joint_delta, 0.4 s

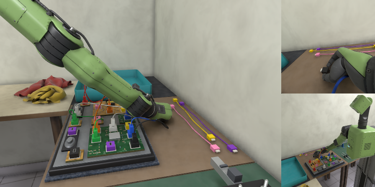R joints -8 46 30 22 118, 333 -662 12, 72 18 -67, 25 -97 1, 15, tips 17 25 124, 16 68 126, 6 43 74, -10 40 66. Torso joints 802. Base. Camera -403 -663 359, 94 10 -32, 10 -100 -1

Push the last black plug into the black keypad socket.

R504498496500497485t500516497i502484496m500500498r500500497 B500500500
